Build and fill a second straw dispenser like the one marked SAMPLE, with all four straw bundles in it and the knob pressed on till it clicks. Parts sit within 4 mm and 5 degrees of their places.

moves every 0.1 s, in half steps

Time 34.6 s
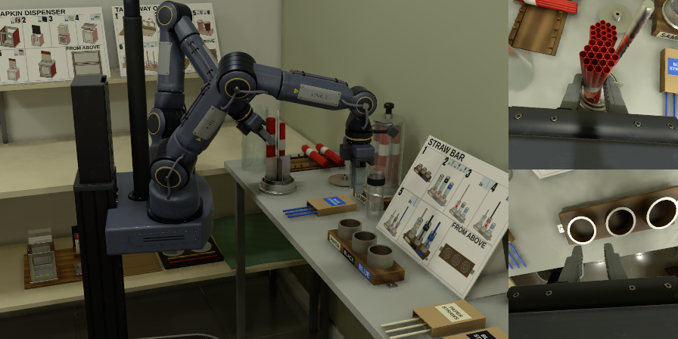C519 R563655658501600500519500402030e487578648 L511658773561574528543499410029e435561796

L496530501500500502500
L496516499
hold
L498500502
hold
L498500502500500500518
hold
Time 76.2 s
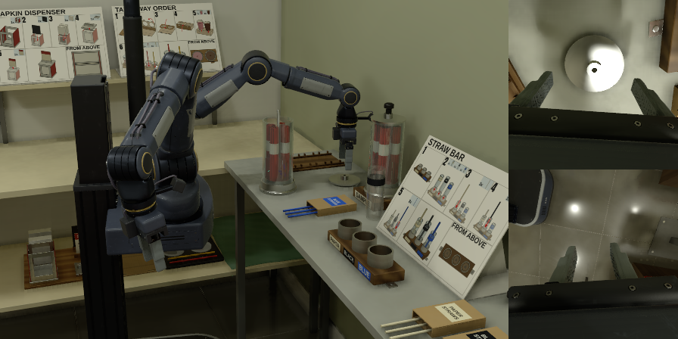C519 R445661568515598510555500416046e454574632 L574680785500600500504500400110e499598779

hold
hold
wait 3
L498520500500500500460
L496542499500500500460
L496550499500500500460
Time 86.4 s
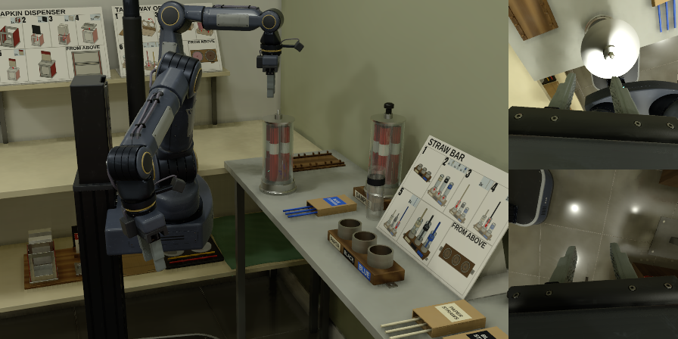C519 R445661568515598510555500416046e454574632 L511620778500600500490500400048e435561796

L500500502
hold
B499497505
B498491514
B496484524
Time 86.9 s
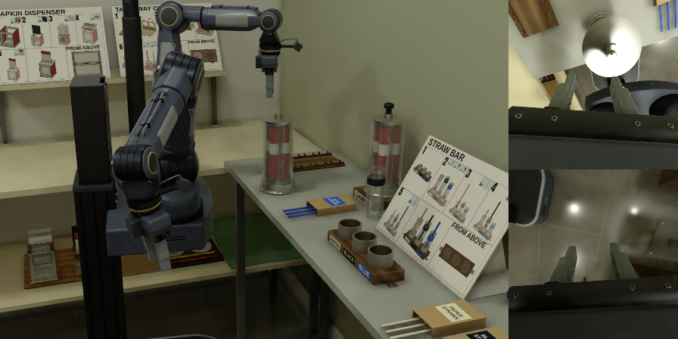C519 R449661566514598510557500418046e456574631 L510620778500600500493500400048e434561795

B494478533
B493472542
B492466551
B491461559
B490456567
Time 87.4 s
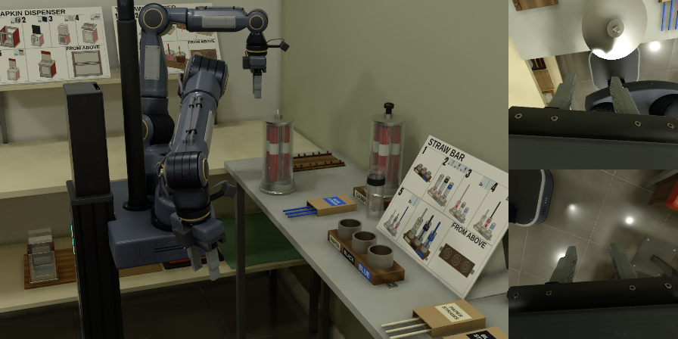C519 R477661556512598512571500429046e470574623 L498620776500600500511500401048e422561780

B489452574
B489450575
B489446581
B489445583
B489444586
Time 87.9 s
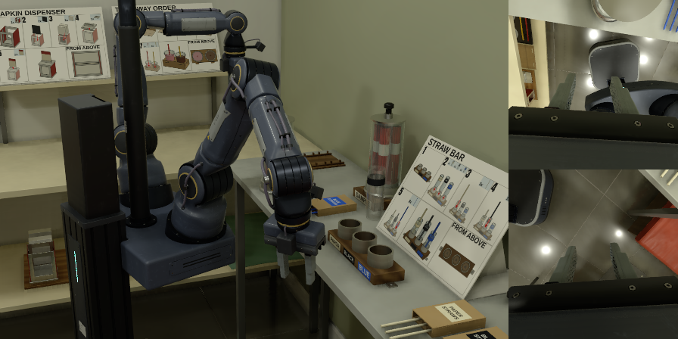C519 R524661551508598516588500453046e498574613 L482620768500600500539500408048e407561751

B489445583
B489446582
B489448579
B489451575
B489453571
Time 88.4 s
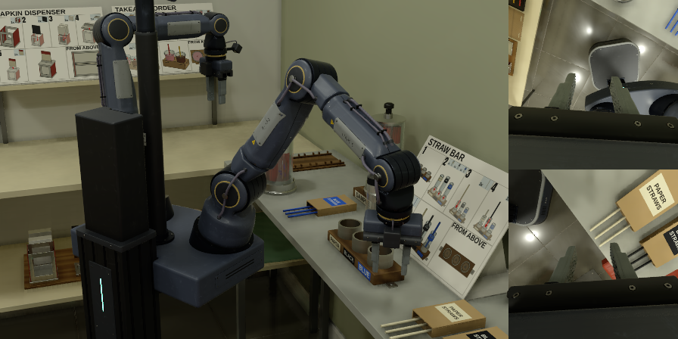C519 R570661560503598517598500480046e528574612 L468620755500600500564500423048e401561718

B490459562
B492464555
B493469547
B494474540
B495481530
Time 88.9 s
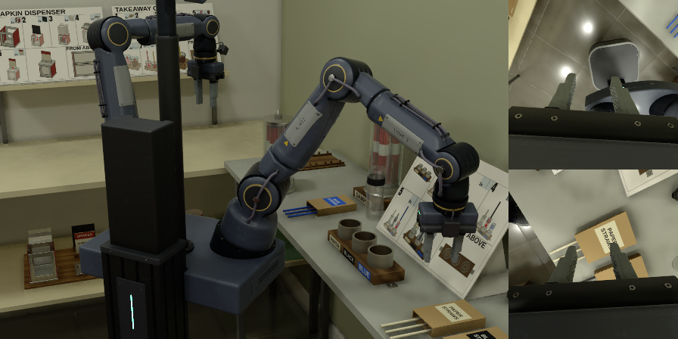C519 R597661572500598518600500498046e547574616 L461620746500600500576500435048e403561695

B497487520
hold
hold
hold
hold
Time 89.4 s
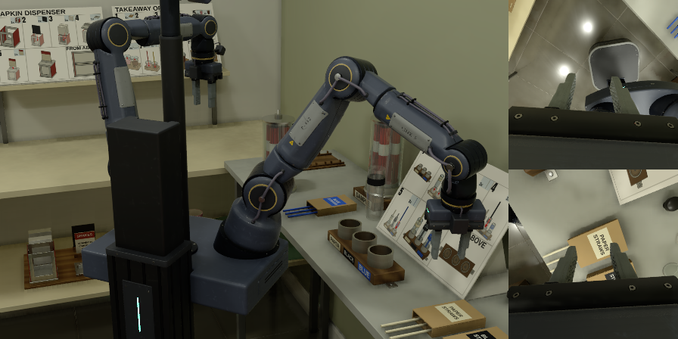C519 R600661574500598518600500500046e551574617 L460620745500600500578500437048e403561692

hold
hold
hold
R522508502
R550518505
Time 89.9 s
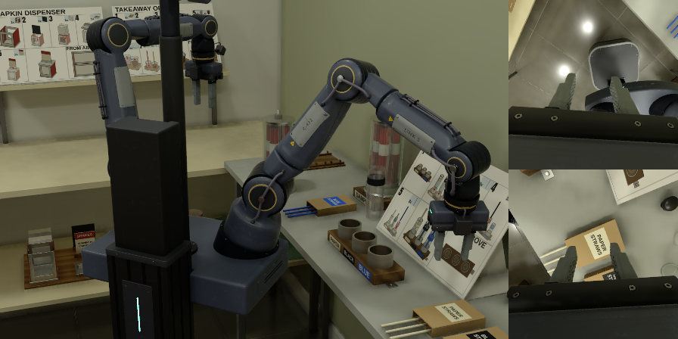C519 R603662574500598518600500500046e552575617 L460620745500600500578500437048e404561692

R575528510500498500500
R585530512
R591536513
R589536515
R588540521500498498500
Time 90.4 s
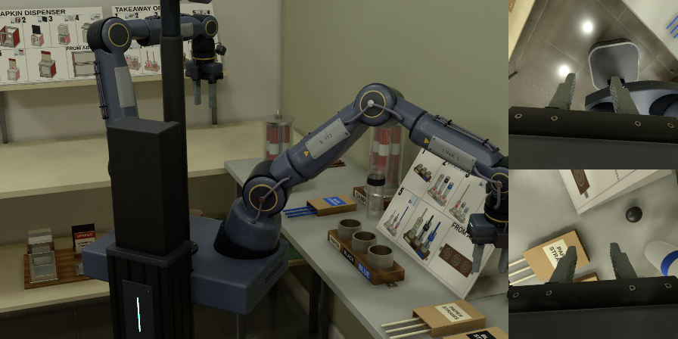C519 R626671578499598518600501501046e567588615 L461620745500600500578500437048e404561692

R583544526
R572544528
R559540530
R542528524
R527520517
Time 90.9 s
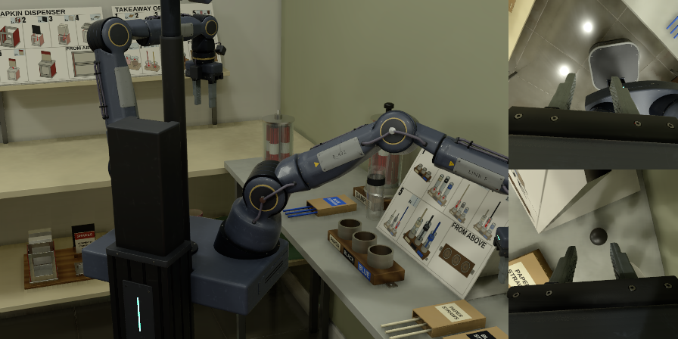C519 R642681585499598518600500502046e577603614 L461620745500600500578500437048e404561692

R513508509
R504502503
hold
hold
R498518502
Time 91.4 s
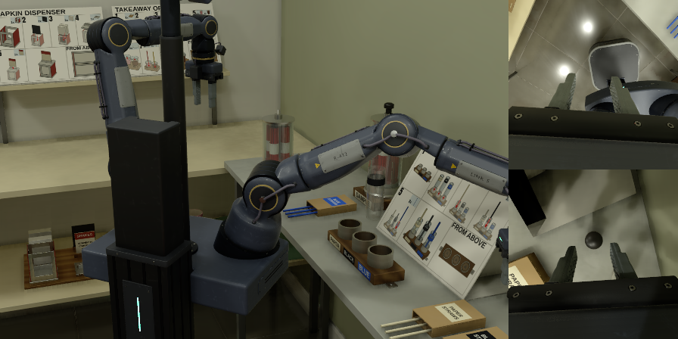C519 R643682586500598518600500502046e578605614 L461620745500600500578500437048e404561692

R499536506
R500544510
R498538508
R497532506
R498522502
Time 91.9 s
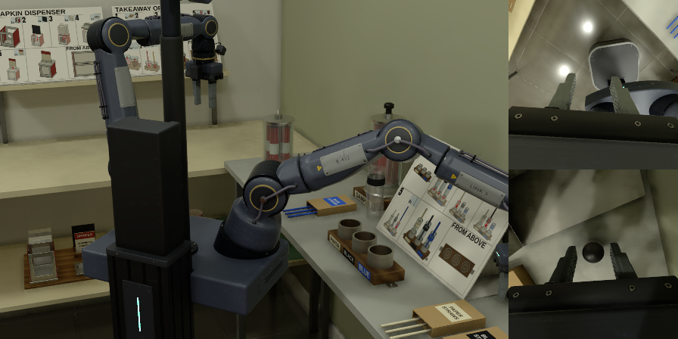C519 R644693588500598518600500502046e580608614 L461620745500600500578500437048e404561692

R498510500498500500500
hold
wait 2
R498498500500500500460
R498498500500500500460
R498498500500500500460
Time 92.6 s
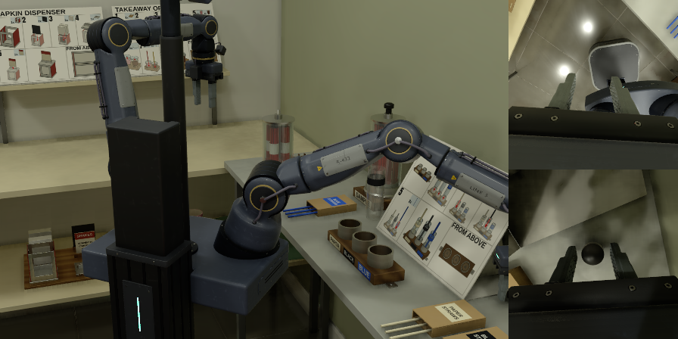C519 R644694588500599517600500502045e580609615 L461620745500600500578500437048e404561692

hold
R498498500500500500470
hold
R496494499
R487476495
R474456489
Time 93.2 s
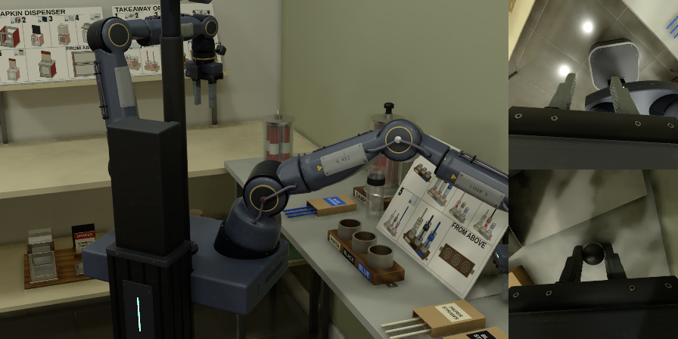C519 R643692587499599517600500502028e580607615 L461620745500600500578500437048e404561692

R447444478
R424442469
R411436477502504500500
R410430491502508500500e439418519
R412428514500510500500
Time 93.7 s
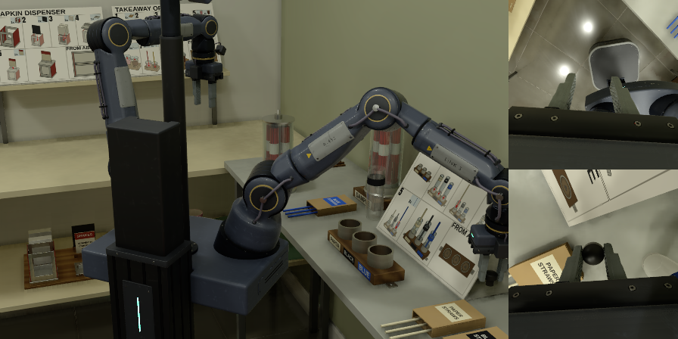C519 R625677582501598517600499499028e567588616 L461620745500600500578500437048e404561692

R417430531500510502500
R424436549500510502500
R430442566500512502500
R440450582500512500500
R450458592502510500500
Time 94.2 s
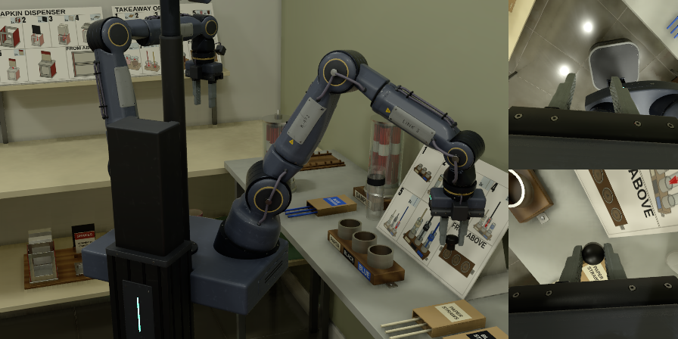C519 R606661596503599517599499489028e544569622 L461620745500600500578500437048e404561692

R457464600502508502500
R460468602500508502500
R462470603500510500500
R462470603502510500500
R462470605502510500500
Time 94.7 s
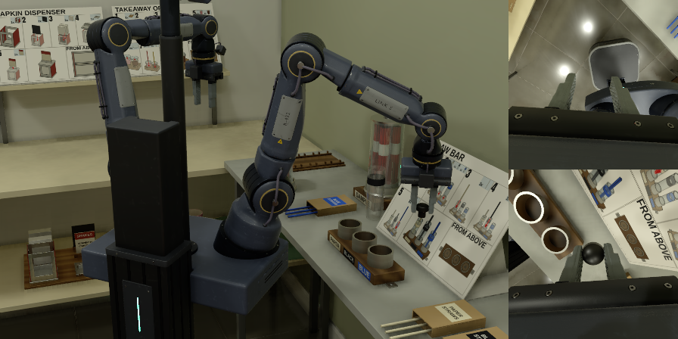C519 R596653623504599517598500480028e523562619 L461620745500600500578500437048e404561692

R462472603500508500500
R460472600500508500500
R460470602502510500500
R459470600502510500500
R457470600502510500500
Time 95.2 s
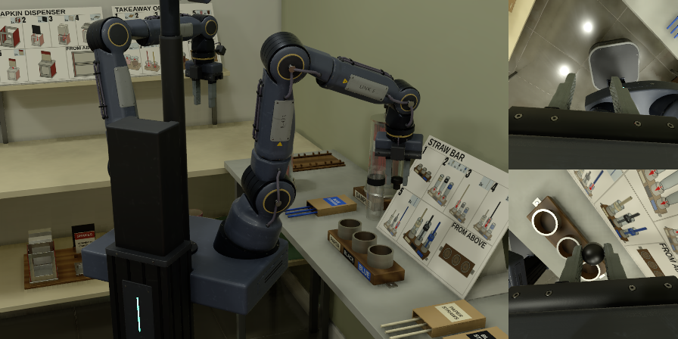C519 R586646650505599516596499472028e513561614 L461620745500600500578500437048e404561692

R457472600502510502500
R457470600502510502500
R457470598500508500500
R453470597500508500500
R453472597502510500500
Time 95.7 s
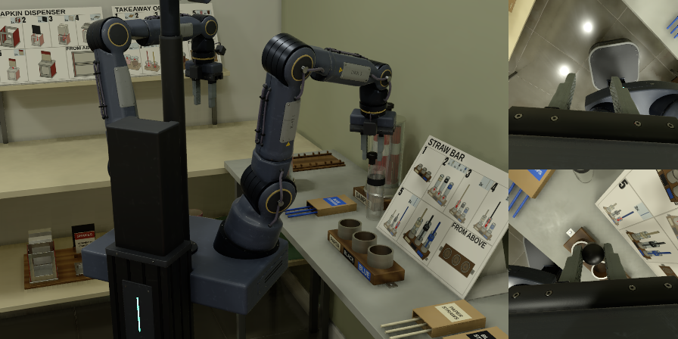C519 R574638676506599515593499464028e516562613 L461620745500600500578500437048e404561692

R453472597502510500500
R451470598502510500500
R451470595502510500500
R449470596502510500500
R449470596500510500500
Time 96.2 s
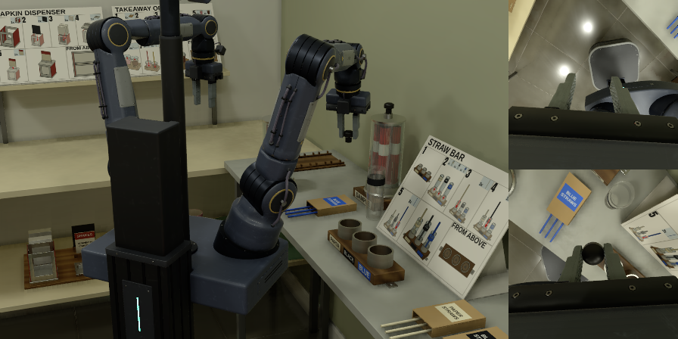C519 R562631702508599515590500456028e530563620 L461620745500600500578500437048e404561692

R449472596500510500500
R447476594502510500500
R446476593502508500500e560526583
R443476595502508500500
R444480593500510500500
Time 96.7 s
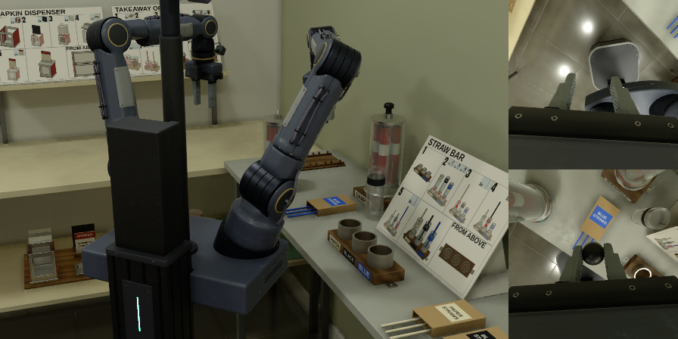C519 R548624727509599514586500449028e546569640 L461620745500600500578500437048e404561692

R440482590500510500500
R438484592502510500500
R438488592502510500500
R436490590502508500500
R434490589500508500500
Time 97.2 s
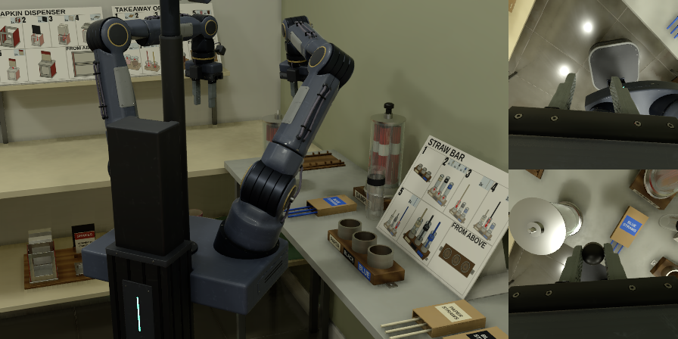C519 R532621752509599513581500441028e544576669 L460620745500600500578500437048e403561692

R435492585500508498500
R436494579502508498500
R450496562502508498500
R465496544
R481498523
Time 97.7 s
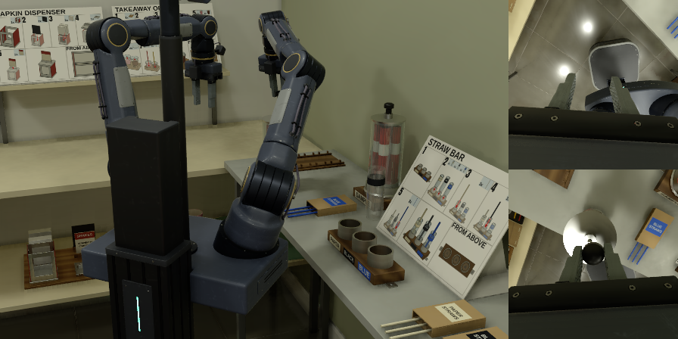C519 R518619770511599512577499436028e528585690 L460620745500600500578500437048e403561692

R495498505
hold
hold
hold
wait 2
R503498496
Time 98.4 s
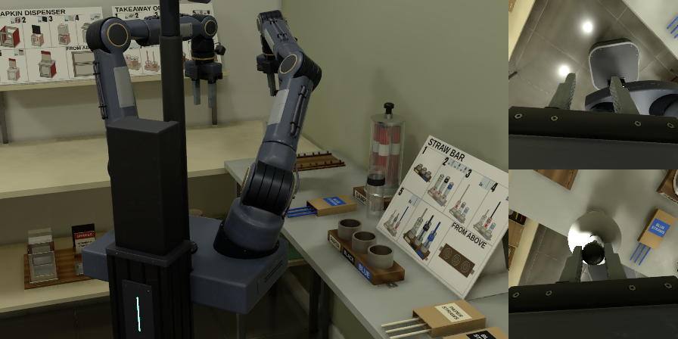C519 R517619771511599513577500436028e527585691 L460620745500600500578500437048e403561692

hold
hold
hold
R499516496e515506499
R497532493
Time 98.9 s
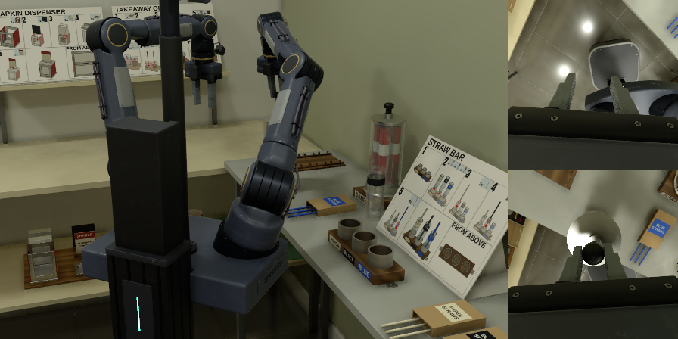C519 R517622771511599513577499436028e529585691 L460620745500600500578500437048e403561692

R499534494
R499526496
R499518496
R498512498
R500506498
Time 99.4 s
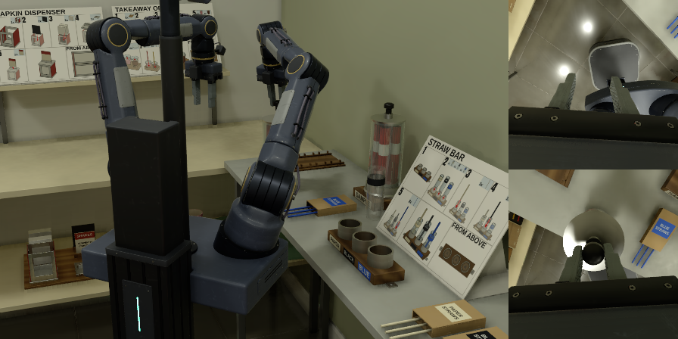C519 R517627770511599513577500436028e532585689 L460620745500600500578500437048e403561692

hold
hold
hold
R500506498
R500514498
R500516498
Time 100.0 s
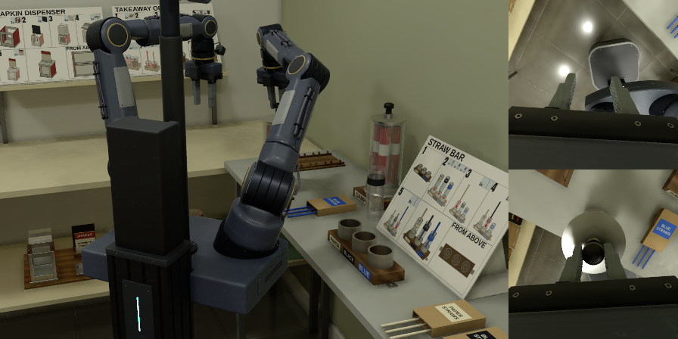C519 R517630771511599513577500436028e533586689 L460620745500600500578500437048e403561692

R499516496
R498516498
R500520498
R500520498498500502500
R500520498
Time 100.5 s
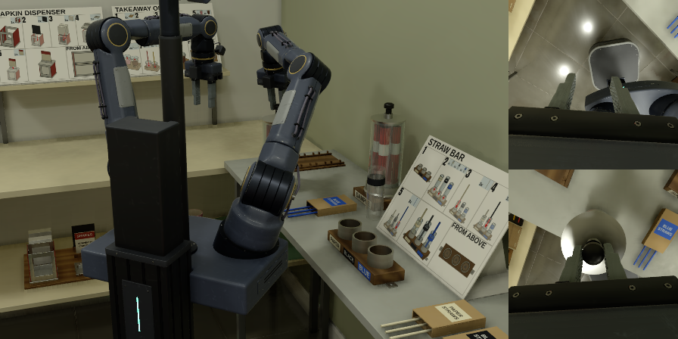C519 R517630770511598514577501436028e533585689 L460620745500600500578500437048e404561692

hold
hold
R498512498
R498504498
R498500498
R498498498
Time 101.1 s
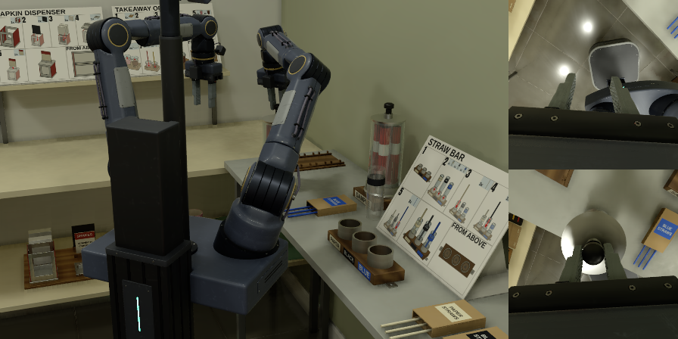C519 R517630771511599513577500436028e533586689 L460620745500600500578500437048e404561692

hold
hold
R500498498500500500526
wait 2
R499498496
R499498496
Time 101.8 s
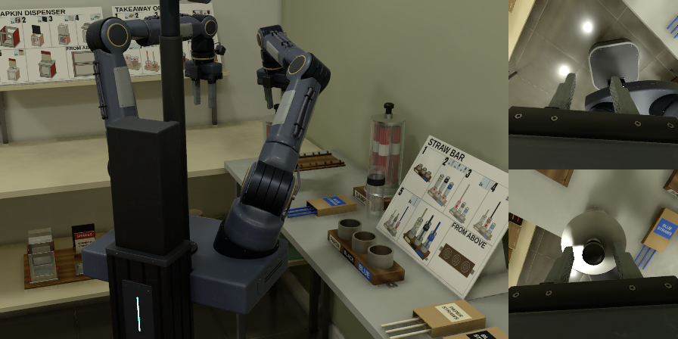C519 R517630770511599513577500436054e533586689 L460620745500600500578500437048e403561692

hold
hold
hold
R500466498
R499436494
R495422475508494502500
